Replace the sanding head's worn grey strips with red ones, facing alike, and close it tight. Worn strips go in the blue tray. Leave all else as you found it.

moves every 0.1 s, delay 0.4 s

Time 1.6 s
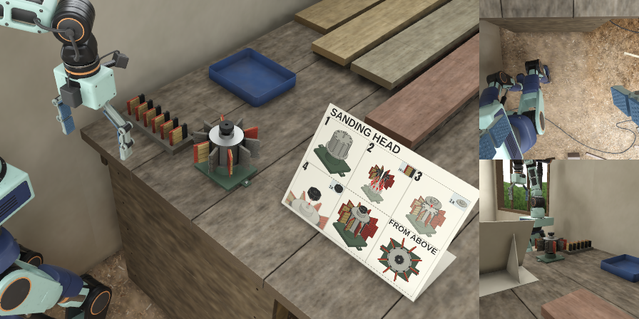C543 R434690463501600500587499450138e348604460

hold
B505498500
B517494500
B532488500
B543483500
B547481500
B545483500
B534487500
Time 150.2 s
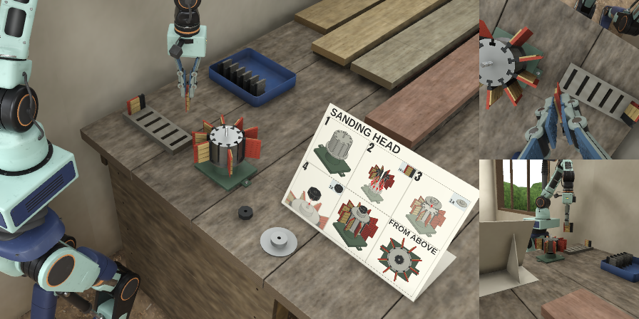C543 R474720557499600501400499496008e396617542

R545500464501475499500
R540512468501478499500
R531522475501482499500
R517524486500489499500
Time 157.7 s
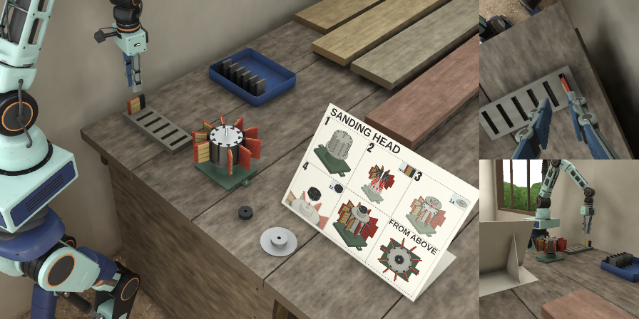C543 R428742594501600500437501578026e406614532

hold
hold
R503507500
R505516500
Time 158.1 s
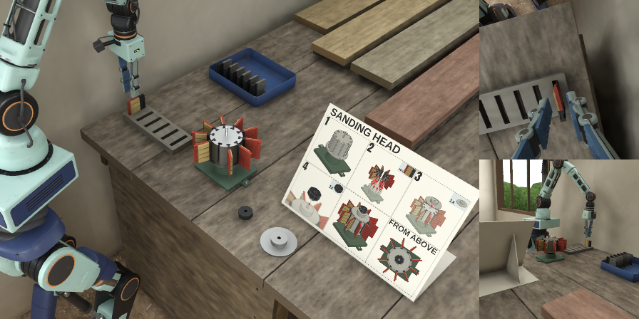C543 R426748596500600500428500569026e409618536

R504522500
R501522500500500500474
R500516500
R500508500
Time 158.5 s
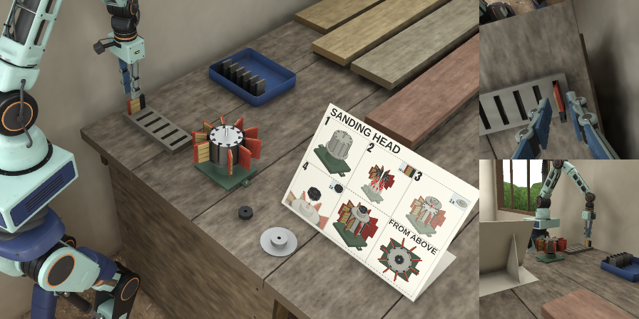C543 R426750596500600500428500569026e409618536

hold
hold
hold
hold
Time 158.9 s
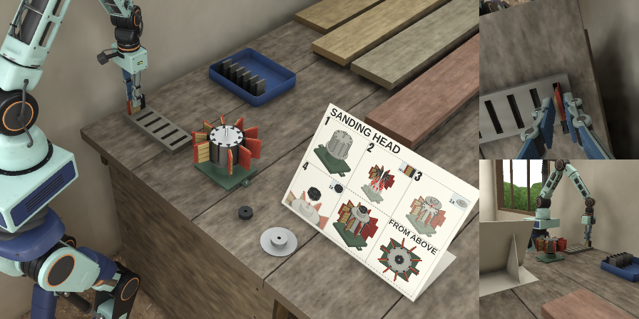C543 R427758596500600500427500569010e413622541

R500492500
R500480500
R500463500
R501452499500502500500e481480478
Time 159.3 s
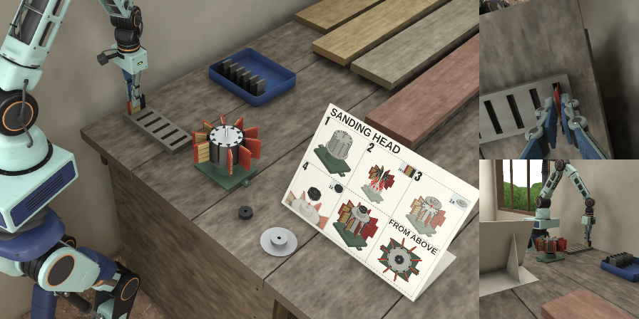C543 R427758596500600500427500569008e413622541

R505452495499513500500
R509458490499526500500
R515472483499538500500
R518485479499546501500
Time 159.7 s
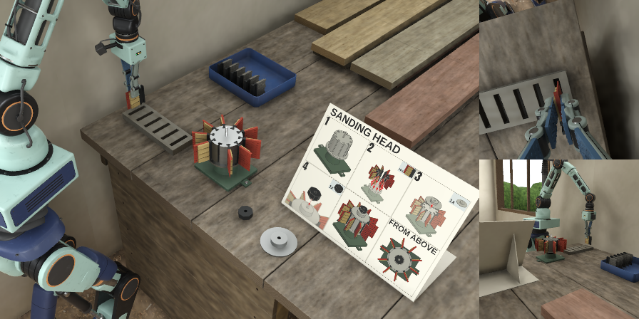C543 R427747596500600501428500569008e410618536

R519492477498551501500
R519494477498552500500
R519495478498552499500
R519495478499551500500
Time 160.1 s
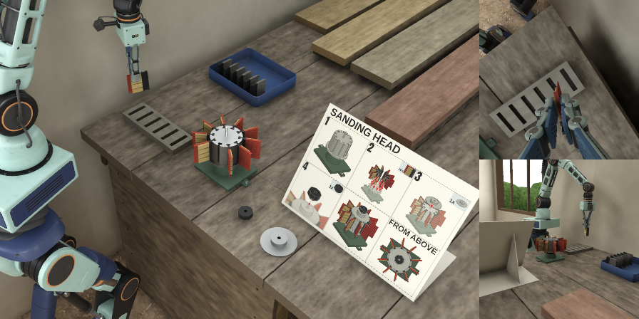C543 R432732591500600501464499593008e402611527

R520495478499552500500
R520495478498551500500
R519495478498552500500
R519495478499551499500
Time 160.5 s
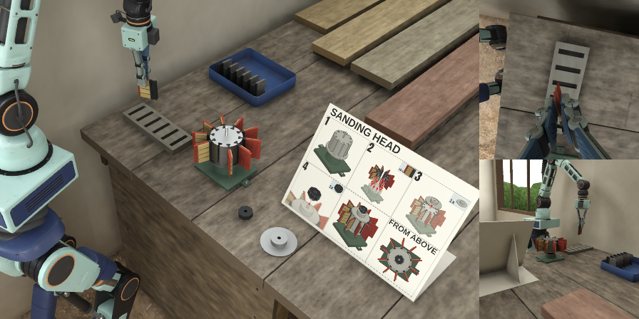C543 R440729581500600500540500592008e399609523

R519495478499551499500
R519495478499551500500
R519495478499551500500
R520495478498552500500
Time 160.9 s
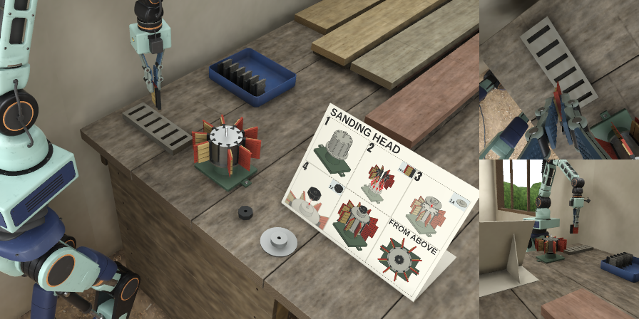C543 R448727571500600500593500538008e398608521

R520495478498552500500
R519495478499551500500
R519495478499551500500
R519495478499551500500
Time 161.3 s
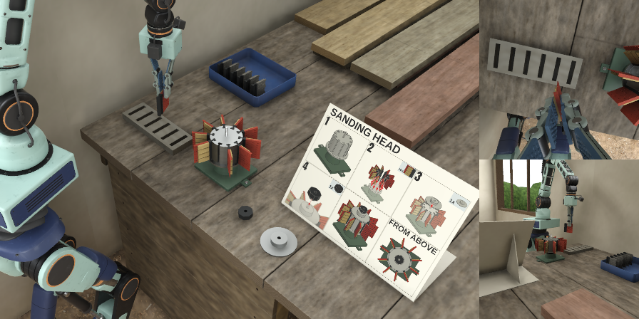C543 R457724561500600500592500462008e397607519

R520495478499551500500
R520495478499551499500
R520495477499552499500
R519495478499551500500
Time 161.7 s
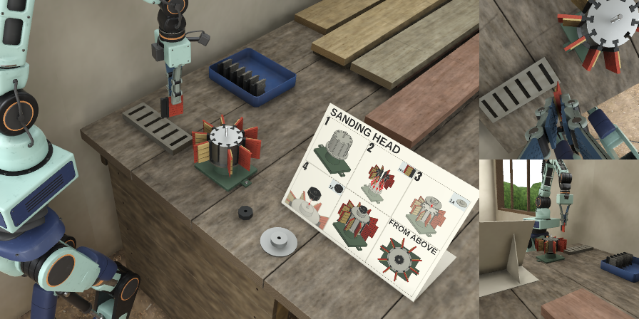C543 R465722552500600500540500408008e399607518

R519495478499551500500
R519495478499551500500
R519495478499551500500
R519495478499552500500
